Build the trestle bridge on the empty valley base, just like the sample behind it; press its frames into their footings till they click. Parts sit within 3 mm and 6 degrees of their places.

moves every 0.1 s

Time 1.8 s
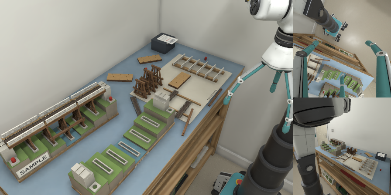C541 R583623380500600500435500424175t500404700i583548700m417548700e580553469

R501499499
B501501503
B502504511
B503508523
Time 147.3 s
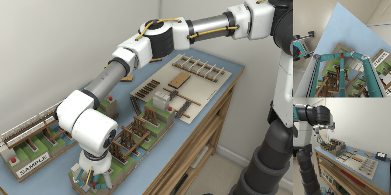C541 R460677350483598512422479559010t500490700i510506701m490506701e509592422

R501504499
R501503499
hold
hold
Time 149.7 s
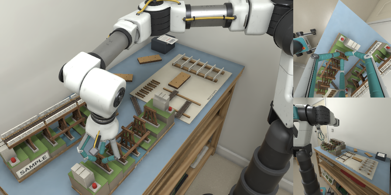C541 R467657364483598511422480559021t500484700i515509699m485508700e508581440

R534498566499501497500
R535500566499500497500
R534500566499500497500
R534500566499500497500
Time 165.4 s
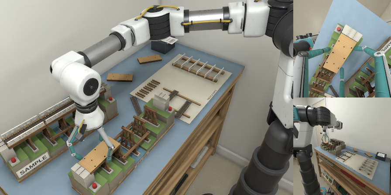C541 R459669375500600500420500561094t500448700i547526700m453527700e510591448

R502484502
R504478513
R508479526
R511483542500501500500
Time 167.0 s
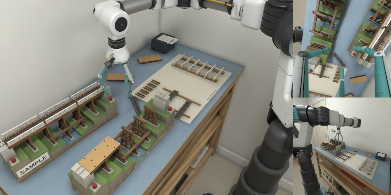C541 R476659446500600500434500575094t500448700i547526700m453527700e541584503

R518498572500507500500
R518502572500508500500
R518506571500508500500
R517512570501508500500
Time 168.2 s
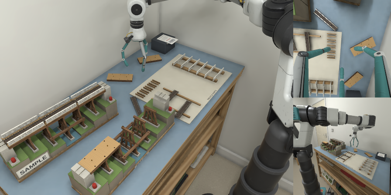C541 R491674513501600500455500589094t500448700i547526700m453527700e578583523

R517521569501507501500
R518521569501507501500
R517521568501507501500
R517521568500507500500
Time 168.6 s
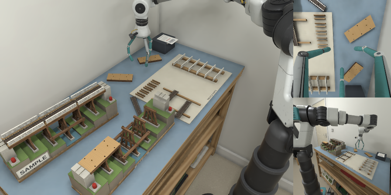C541 R497681535500600500462500592094t500448700i547526700m453527700e582583524

R517521568500508500500
R517521568501507500500
R517521568501507501500e484511495
R517520563
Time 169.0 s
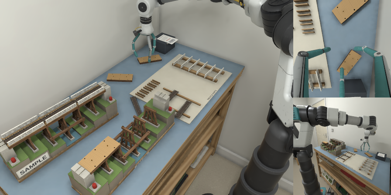C541 R502689557501600499469501595094t500448700i547526700m453527700e580585523

R514518558501504501500
R512516548
R510516538
R507515524
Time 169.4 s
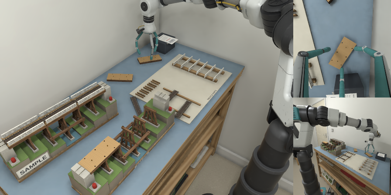C541 R505695573500600499472501596094t500448700i547526700m453527700e573590521

R505513513
R504509504
hold
hold
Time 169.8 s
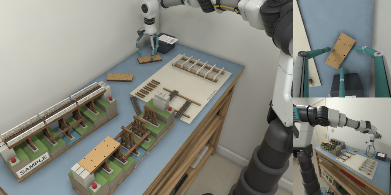C541 R506698576500600500472500596094t500448700i547526700m453527700e570594519

hold
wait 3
R502496496
hold
hold
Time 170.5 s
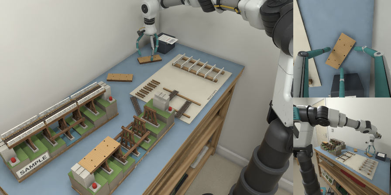C541 R506698575500600500472500596094t500448700i547526700m453527700e571594519

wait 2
R502498497
R502501497
R502503497
R502505497
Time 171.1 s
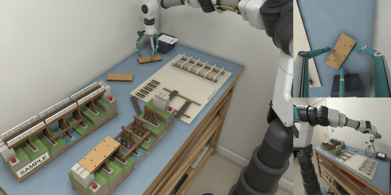C541 R506699575500600500472500596094t500448700i547526700m453527700e571594519

R502505497
R502505496
R502506496
R502506496
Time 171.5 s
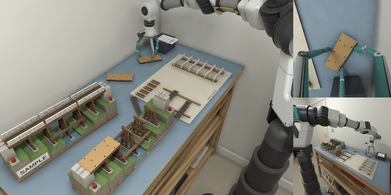C541 R506702575500600500472500596094t500448700i547526700m453527700e570596518

R502505497
R503503497
hold
hold
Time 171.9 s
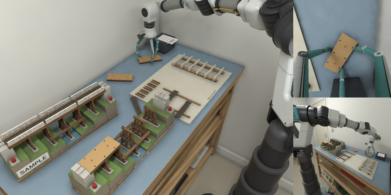C541 R506703575500600500472500596094t500448700i547526700m453527700e569597518

hold
Rt500509500i491496500m509496500
Rt500510500
Rt500509500
Rt500509500m506496499
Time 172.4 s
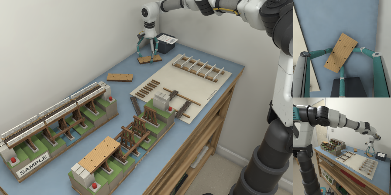C541 R506703575500600500472500596078t500457700i540524700m461524700e569597518

Rt500510499m506495499
Rm505493499
Rt500508499i498497500m504492499
Rt500507499i498496500m504490499
Rm504490499
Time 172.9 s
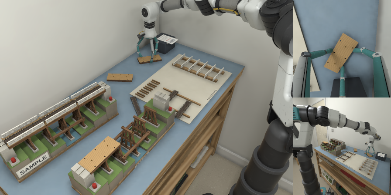C541 R506703575500600500472500596077t500458700i540525700m462524699e569597518

hold
hold
R502492497
R502486494
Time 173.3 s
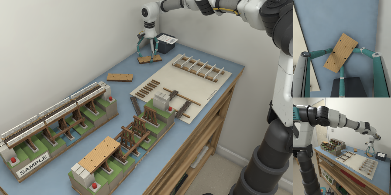C541 R506703575500600500472500596077t500457700i539525700m461522699e569597518

R500480486
R499477475
R496477460500499500500
R495477448500497500500
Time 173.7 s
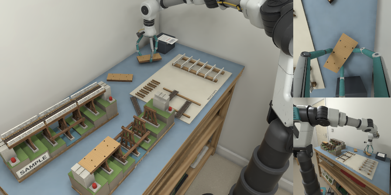C541 R505697567500600500471500596077t500457700i539525700m461522699e575590521

R493478438500495500500
R493478431500494500500
R492477427499492500500
R491477425499492500500
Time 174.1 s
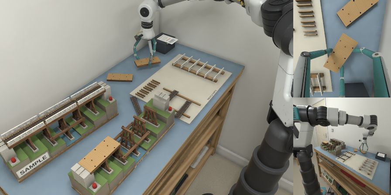C541 R502690546500600501465499593077t500457700i539525700m461522699e583584524

R492477425499491500500
R491477425499491500500
R492477425499491500500
R491477425499491500500
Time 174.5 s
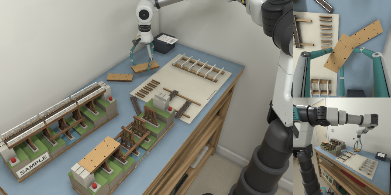C541 R499684523499600501456499590077t500457700i539525700m461522699e584582524

R491478425500491499500
R491478426500491499500
R491478425500491499500e478501495
R491478426499491500500
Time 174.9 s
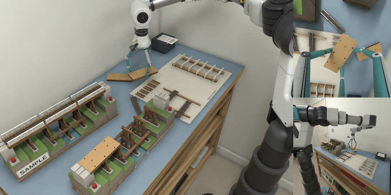C541 R495677500500600501447499585077t500457700i539525700m461522699e580583523

R491477425499491500500
R492477426499491500500
R492478425500491500500
R491478425500491500500
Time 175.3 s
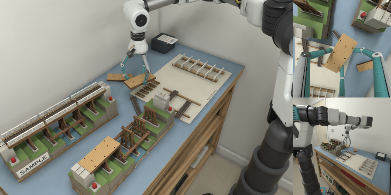C541 R492670476500600500439500579077t500457700i539525700m461522699e570583520

R491478425500491500500
R491478425500491499500e455502477
R491480425499491500500e456501475
R492483425500491500500e453501470
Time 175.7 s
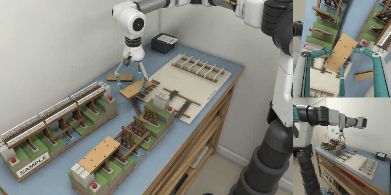C541 R488664453500600500431500573077t500457700i539525700m461522699e556585513

R492487424500491500500e453502467
R492490423500491500500
R491493423500491500500
R491496424499492500500
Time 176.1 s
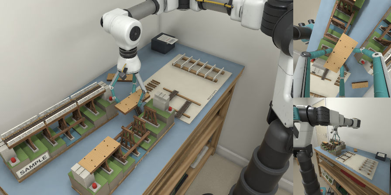C541 R485662429500600501424500565077t500457700i539525700m461522699e540585501

R492497428499493500500
R493498434499495500500
R495500444500496501500
R496503454
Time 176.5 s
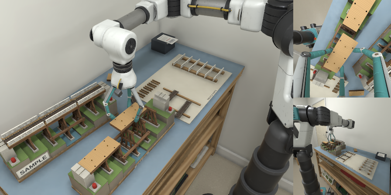C541 R482662409500600500421500561077t500457700i539525700m461522699e527587487

R497507468500499501500
R499509481
R500508491
hold
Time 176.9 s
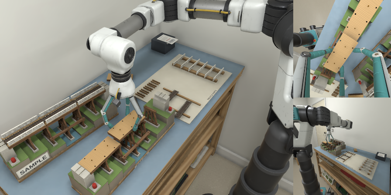C541 R481664402500600500420500561077t500457700i539525700m461522699e523589481

hold
hold
R501499499
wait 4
R501500500
R501500501
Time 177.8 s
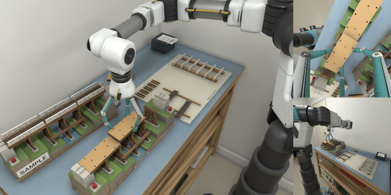C541 R481665402500600500420500561077t500457700i539525700m461522699e523589481

hold
hold
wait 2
R502499499500499500500
R502500499500498500500
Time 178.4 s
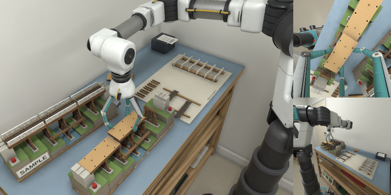C541 R481665403500600500420500560077t500457700i539525700m461522699e523589481

R502501500500497500500
R502503500
R502504499
R501503498
